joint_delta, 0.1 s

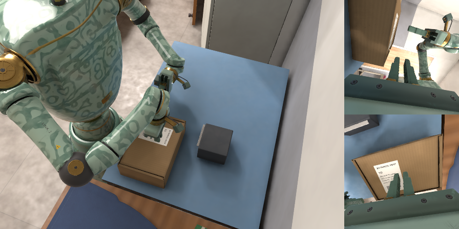R joints 73 18 -81 105 110 -120 112, 402 -30 148, 0 -1 -100, 21 -98 1, 9. L joints -14 38 -16 111 144 -64 6, 295 115 127, 19 -98 2, 5 3 100, 12. Torso joints 349. Base. Camera 726 -453 1063, -30 48 -83, 84 54 0

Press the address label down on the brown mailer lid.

R522529506526535489505501 L480520526503534480494500 B500500500
